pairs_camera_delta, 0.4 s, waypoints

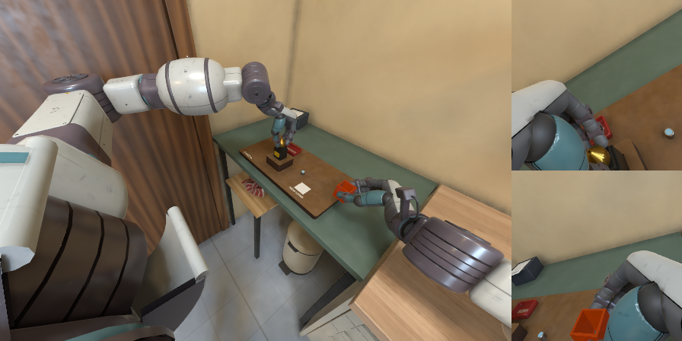R 278 61 508, -48 -1 88, 81 -39 44, 34, tips 22 29 153, 30 83 154, 6 83 155. L 102 -115 669, 0 76 65, -78 41 -48, 19, tips 21 -37 153, 34 -76 155, 8 -77 155. Base. Camera 476, 0 -75 -66

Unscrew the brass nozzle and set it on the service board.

R: position x=+0 y=+0 z=+1 rotation rx=+0.0 ry=+0.3 rz=+0.3 grip=-15 thumb thumb_x=+2 thumb_y=+29 thumb_z=-8 index index_x=+0 index_y=-20 index_z=-6 middle middle_x=+0 middle_y=-10 middle_z=-4 | L: position x=+0 y=+0 z=+0 rotation rx=+0.1 ry=-31.2 rz=-27.1 grip=-14 thumb thumb_x=+3 thumb_y=-29 thumb_z=-10 index index_x=-2 index_y=+14 index_z=-4 middle middle_x=+0 middle_y=+14 middle_z=-6 | base forward=+0 left=+0 turn_left=+0.0
